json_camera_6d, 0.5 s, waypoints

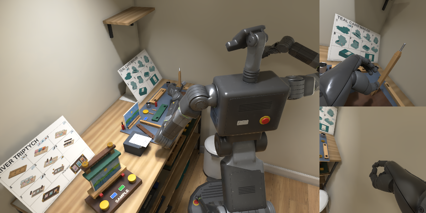R 651 -297 1474, -1 63 78, -31 -74 60, 0, tips 32 78 95, 28 110 121, 6 40 64, -10 38 59, -22 37 55. L 128 -141 1640, 44 -19 87, 84 43 -33, 26, tips 15 -27 125, 24 -67 125, 7 -67 125, -10 -40 66, -21 -40 59. Base. Camera 1860, -7 -80 -59
{"right": {"position": [0.651, -0.297, 1.474], "rotation": [-0.952, 0.231, -0.200, -0.305, -0.743, 0.596], "gripper": 0.000, "thumb": [0.032, 0.078, 0.095], "index": [0.028, 0.110, 0.121], "middle": [0.006, 0.040, 0.064], "ring": [-0.010, 0.038, 0.059], "little": [-0.022, 0.037, 0.055]}, "left": {"position": [0.128, -0.141, 1.640], "rotation": [0.313, -0.882, -0.354, 0.840, 0.431, -0.331], "gripper": 0.026, "thumb": [0.015, -0.027, 0.125], "index": [0.024, -0.067, 0.125], "middle": [0.007, -0.067, 0.125], "ring": [-0.010, -0.040, 0.066], "little": [-0.021, -0.040, 0.059]}, "base": [0.000, 0.000, 0.000]}

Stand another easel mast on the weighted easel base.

{"right": {"position": [0.651, -0.297, 1.474], "rotation": [-0.953, 0.230, -0.200, -0.304, -0.742, 0.597], "gripper": 0.000, "thumb": [0.032, 0.078, 0.095], "index": [0.028, 0.110, 0.121], "middle": [0.006, 0.040, 0.064], "ring": [-0.010, 0.037, 0.059], "little": [-0.021, 0.037, 0.055]}, "left": {"position": [0.114, -0.108, 1.630], "rotation": [0.732, -0.606, -0.310, 0.463, 0.778, -0.425], "gripper": 0.026, "thumb": [0.015, -0.027, 0.125], "index": [0.024, -0.067, 0.125], "middle": [0.007, -0.067, 0.125], "ring": [-0.010, -0.040, 0.066], "little": [-0.021, -0.040, 0.059]}, "base": [0.000, 0.000, 0.000]}
